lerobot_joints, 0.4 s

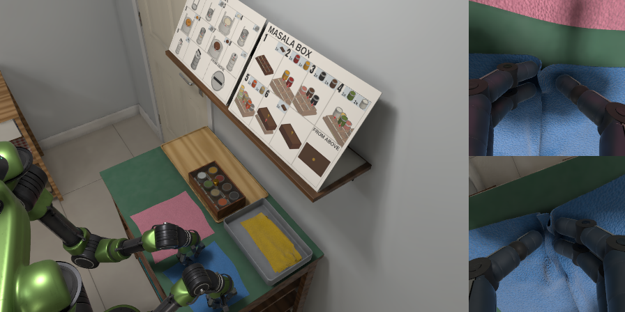R joints 2 -1 126 -7 -84 -170, 490 -246 18, 3 0 -100, -97 23 -2, 11, tips 0 -13 144, 12 16 146, -12 13 146. L joints -39 11 111 -26 -88 -147, 483 -41 18, 3 0 -100, 100 3 3, 18, tips 0 17 145, 12 -17 147, -12 -17 146. Torso joints 509. Base. Camera 226 -738 1343, 38 58 -72, 84 -55 0
{"right_j1.pos": 1.5, "right_j2.pos": -0.8, "right_j3.pos": 125.6, "right_j4.pos": -7.4, "right_j5.pos": -83.9, "right_j6.pos": -170.2, "right_grip.pos": 9, "right_thumb_x.pos": 0.0, "right_thumb_y.pos": -13.2, "right_thumb_z.pos": 144.4, "right_index_x.pos": 11.5, "right_index_y.pos": 16.2, "right_index_z.pos": 145.9, "right_middle_x.pos": -11.5, "right_middle_y.pos": 13.5, "right_middle_z.pos": 146.1, "left_j1.pos": -39.1, "left_j2.pos": 10.9, "left_j3.pos": 111.1, "left_j4.pos": -25.8, "left_j5.pos": -88.0, "left_j6.pos": -146.7, "left_grip.pos": 14, "left_thumb_x.pos": 0.0, "left_thumb_y.pos": 17.5, "left_thumb_z.pos": 145.4, "left_index_x.pos": 11.5, "left_index_y.pos": -17.1, "left_index_z.pos": 146.9, "left_middle_x.pos": -11.5, "left_middle_y.pos": -17.3, "left_middle_z.pos": 146.1, "t1.pos": 508.5, "forward.pos": 0.0, "left.pos": 0.0, "turn_left.pos": 0.0}

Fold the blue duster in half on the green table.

{"right_j1.pos": 1.5, "right_j2.pos": -0.9, "right_j3.pos": 125.2, "right_j4.pos": -7.4, "right_j5.pos": -83.3, "right_j6.pos": -170.0, "right_grip.pos": 0, "right_thumb_x.pos": 0.0, "right_thumb_y.pos": -1.7, "right_thumb_z.pos": 140.3, "right_index_x.pos": 11.5, "right_index_y.pos": 6.1, "right_index_z.pos": 142.9, "right_middle_x.pos": -11.5, "right_middle_y.pos": 3.4, "right_middle_z.pos": 143.1, "left_j1.pos": -39.0, "left_j2.pos": 10.8, "left_j3.pos": 110.9, "left_j4.pos": -25.8, "left_j5.pos": -87.6, "left_j6.pos": -146.5, "left_grip.pos": 4, "left_thumb_x.pos": 0.0, "left_thumb_y.pos": 9.3, "left_thumb_z.pos": 145.4, "left_index_x.pos": 11.5, "left_index_y.pos": -15.1, "left_index_z.pos": 146.2, "left_middle_x.pos": -11.5, "left_middle_y.pos": -10.8, "left_middle_z.pos": 146.2, "t1.pos": 508.1, "forward.pos": 0.0, "left.pos": 0.2, "turn_left.pos": 0.0}
